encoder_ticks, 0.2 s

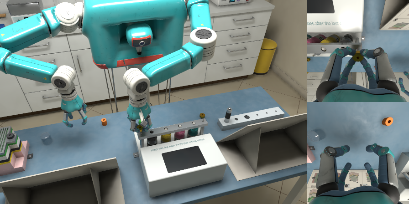R joints 45 78 -68 135 69 -75 24, 290 -316 132, -1 0 -100, 71 70 -1, 54, tips 0 -34 123, 34 0 123, 0 34 123, -34 0 123. L joints 85 4 -77 62 -97 84 29, 446 -77 175, 0 0 -100, 71 -71 0, 17, tips 0 15 120, 15 0 121, 0 -15 120, -16 0 121. Torso joints 589. Base. Camera 1069 -171 838, -74 18 -65, 25 97 -2
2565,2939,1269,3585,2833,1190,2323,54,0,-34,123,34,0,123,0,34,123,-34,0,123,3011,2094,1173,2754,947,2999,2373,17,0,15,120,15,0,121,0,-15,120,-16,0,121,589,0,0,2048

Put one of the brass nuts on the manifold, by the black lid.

2565,2939,1269,3586,2832,1190,2323,54,0,-34,123,34,0,123,0,34,123,-33,0,123,3003,2096,1164,2762,936,2988,2379,2,0,-10,103,-21,0,90,0,20,90,20,0,90,589,0,0,2048
